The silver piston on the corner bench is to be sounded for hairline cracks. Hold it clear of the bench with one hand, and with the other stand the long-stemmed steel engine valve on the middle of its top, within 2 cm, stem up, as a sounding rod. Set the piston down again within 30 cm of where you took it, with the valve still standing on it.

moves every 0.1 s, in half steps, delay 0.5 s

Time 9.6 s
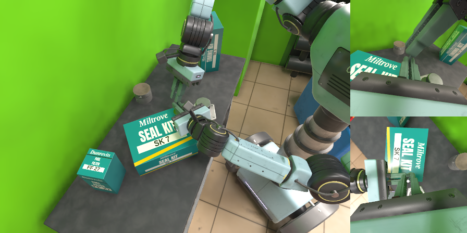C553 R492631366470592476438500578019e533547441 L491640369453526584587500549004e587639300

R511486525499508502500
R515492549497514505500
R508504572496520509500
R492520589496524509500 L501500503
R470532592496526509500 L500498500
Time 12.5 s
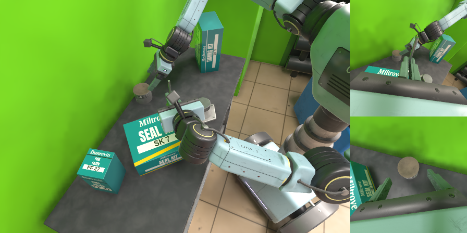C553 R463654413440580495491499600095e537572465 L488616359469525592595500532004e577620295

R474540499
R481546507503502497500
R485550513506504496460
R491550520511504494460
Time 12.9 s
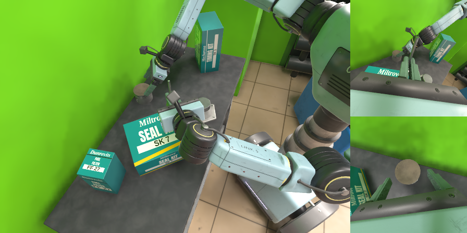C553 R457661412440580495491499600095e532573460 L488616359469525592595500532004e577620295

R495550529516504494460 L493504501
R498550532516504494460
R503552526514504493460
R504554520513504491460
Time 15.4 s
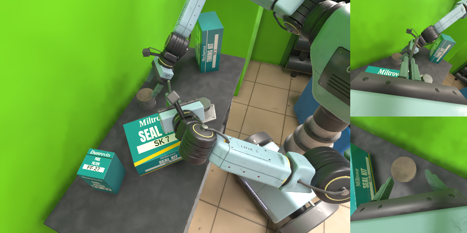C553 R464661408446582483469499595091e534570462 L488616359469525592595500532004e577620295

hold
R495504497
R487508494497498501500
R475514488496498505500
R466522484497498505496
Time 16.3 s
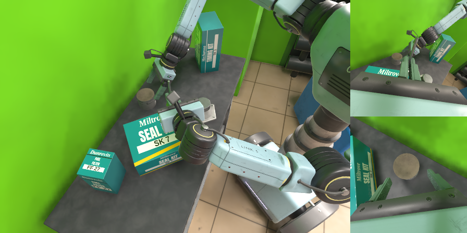C553 R465662406447582480465500594095e534571462 L488616359469525592595500532004e577620295

R495506497
hold
hold
R500500500500500500460
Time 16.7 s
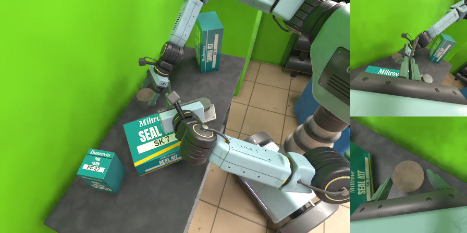C553 R457668403444580478464501593091e528575456 L488616359469525592595500532004e577620295

R500500500500500500460
R500502500500500500460
R500502500500500500490
R500502500500500500490
R500502500500500500490 L500500500
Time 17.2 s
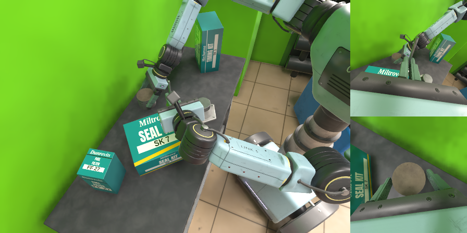C553 R456669402444580478464501593091e527576454 L488616359469525592595500532004e577620295

hold
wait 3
R502492496500498500500e501490498
R506480492499494502500e504480500 Le499502506
R516458479499488502500e512466503
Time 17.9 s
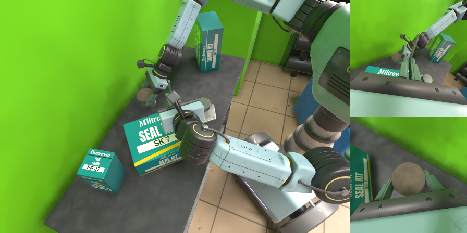C553 R456669402444580478464500593075e527576454 L488616359469525592595500532004e577620295

R530442468500486500500
R540426457500482500500
R546418453500480500500
R550416455500478500500
R552418454499476502500e530422483
R556432442499474502500
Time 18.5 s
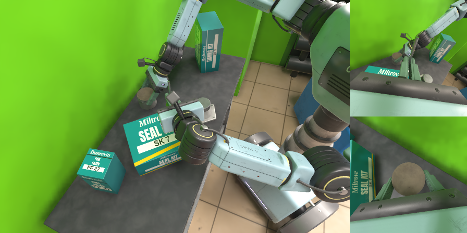C553 R458665400445580475460501592075e528572454 L488617359469525592595500532004e577621296

R561450431502474501500
R561470420500476500500
R559480415500480500500e492486470
R554484422500484500500e489490466
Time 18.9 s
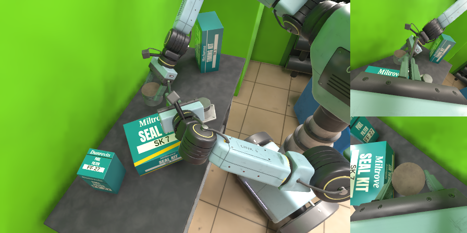C553 R468649391450580468447501585075e533559454 L488616359469525592595500532004e577621296

R546484433500486500500e489498475
R533488453498490499500e490506489
R520492472498494499500e493508497
R509494486
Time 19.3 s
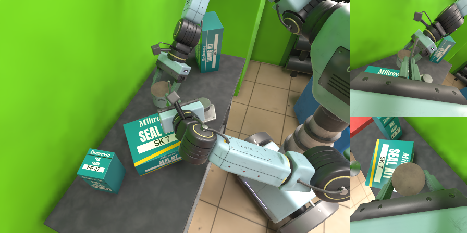C553 R480638377456580459432500574075e536548449 L488616359469525592595500532004e577620296

hold
hold
hold
L501502503
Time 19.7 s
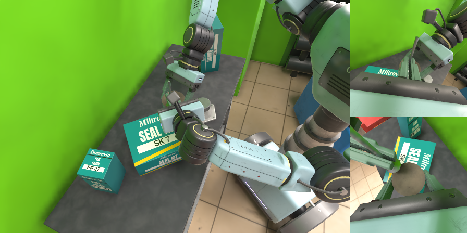C553 R490636363460580455425500566075e534548444 L488616359469525592595500532004e577620296

L502504505
L503508508
L503508508
L503506508
L503506508e501500494
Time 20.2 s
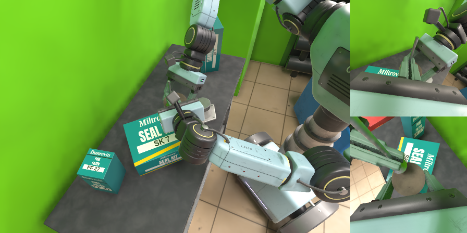C553 R491635361461580454424501566075e533548443 L488616359469525592595500532004e577621296

L504506511e502500492
L505504509
L505504509
L503504508
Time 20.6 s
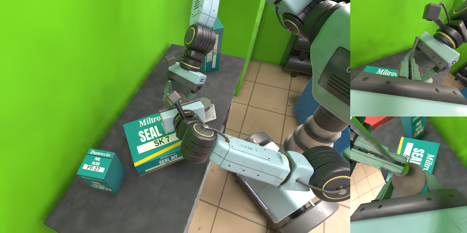C553 R491635361461580454424501566075e533548443 L488618360469525592595500532004e577622297

L502502510
L502502510
L503502508
L502502505
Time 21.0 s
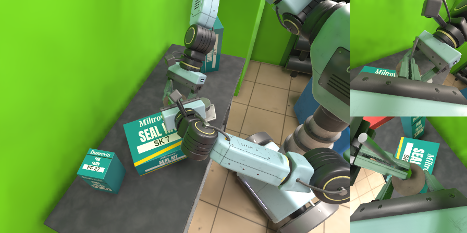C553 R491635361461580454424501566075e533548443 L489619362469525592595500532004e578622296

L501504503
L502506501
L500506500
L500500500
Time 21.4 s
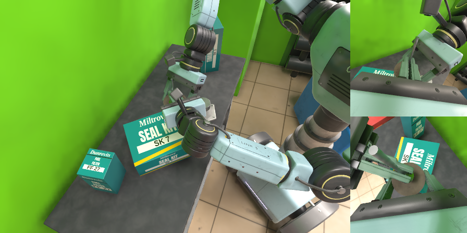C553 R491635361461580454424501566075e533548443 L490620364469525592595500532004e578623297

R500496500
hold
hold
hold
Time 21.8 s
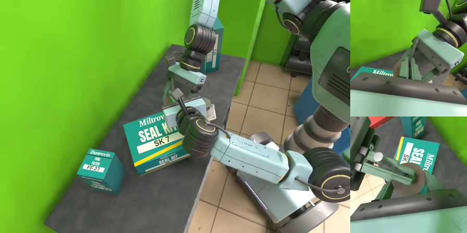C553 R491635361461580455424501566075e533548443 L490621365469525592595500532004e578623297

hold
L500500500500500500521
hold
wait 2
L501498498
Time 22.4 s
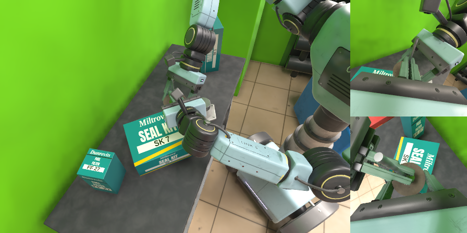C553 R490635361461580454424501566075e533548443 L490620365469525592595500532004e578623297

L504496491
L507490481
L514482460
L522472439500500500535
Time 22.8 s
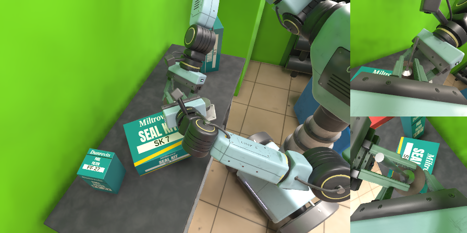C553 R490635361461580454424501566075e533548443 L490621365469525592595500532025e578623297

L525468428
L526466424
L522472439
L514482460
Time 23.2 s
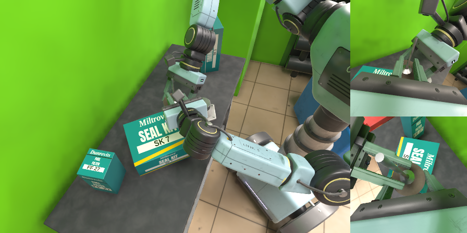C553 R491635361461580454424501566075e533548443 L491619362469525592595500532025e578624295

L507490481
hold
hold
R497500507500502500500
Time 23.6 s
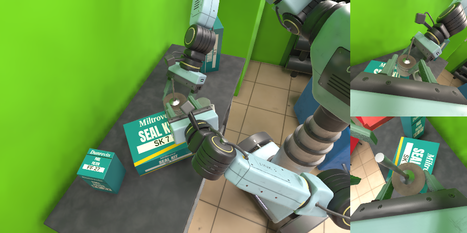C553 R491635361461580454424501566075e533548444 L496612347469525591595500532060e582625284

R490504517500504500500
R479508532500508500500
R468512545500512500500
R455512563500516500500 L500500500
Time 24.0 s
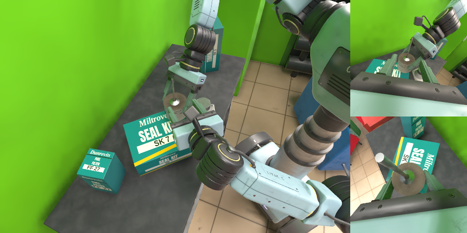C553 R491635361461580454424501566075e533548443 L497611343469525592595500532060e583625280

R446510578499520502500e513514533
R437510583499524502500e511514529
R437520579500526500500e502522523
R437542570502526501500e489536515
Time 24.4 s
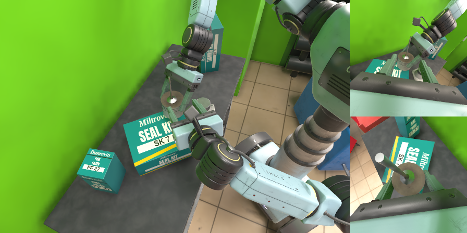C553 R487637366459580456427501569075e533550446 L497611343469525592595500532060e583625280

R440562563502524501500
R445570556500520500500
R452572551500518500500
R464564540500514500500
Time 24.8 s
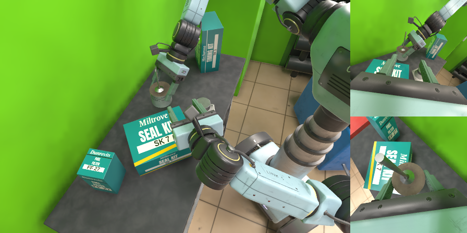C553 R475640382453580463439501579075e536553453 L497610343469525592595500532060e583625280

R473554529500512500500
R482544520499510502500
R489538515499508502500
R494530508500506500500
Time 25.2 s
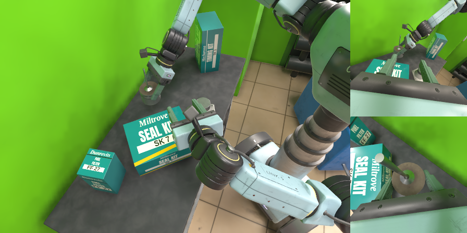C553 R463654395448580472453501588075e532563455 L497611343469525592595500532060e583625280

R498520504500506500500
R500508500
R502502501
hold
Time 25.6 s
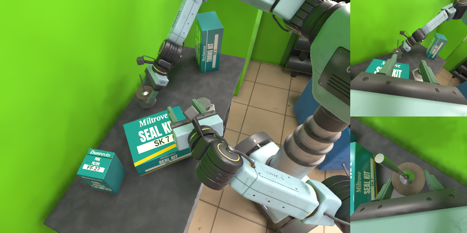C553 R457666402445580477461500592075e528573455 L497611343469525592595500532060e583625280

hold
R500498500
hold
hold
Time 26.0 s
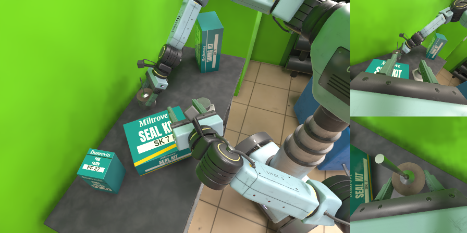C553 R456669402444580478464501593075e527577455 L497611343469525592595500532060e583625280

hold
R498500499500500500520
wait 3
R504498502
R510492502
R516480508
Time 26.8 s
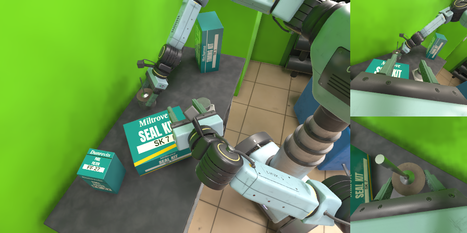C553 R456669402444580478464500593085e527577454 L497611343469525592595500532060e583625280

R527460513
R536442517
R543426518
R542420519e564504567
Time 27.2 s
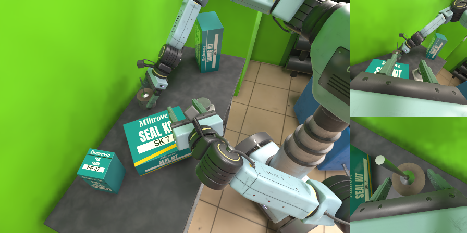C553 R456669402444580478464500593095e527576455 L497611343469525592595500532060e583625280

R537426515e555522557
R528440511
R517458506
R509476504
